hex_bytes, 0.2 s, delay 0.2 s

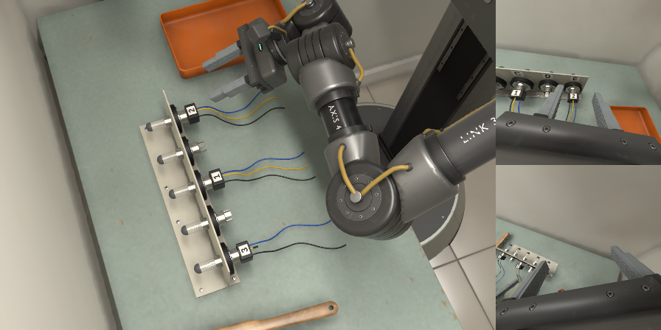R -239 664 690, -42 73 -53, -80 -3 59, 110. L -28 862 546, -82 54 -17, -20 0 98, 52. Camera 1016, 3 91 41, 100 -3 0

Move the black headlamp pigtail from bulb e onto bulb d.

8008008008008008000006E580095C8B280478C87E
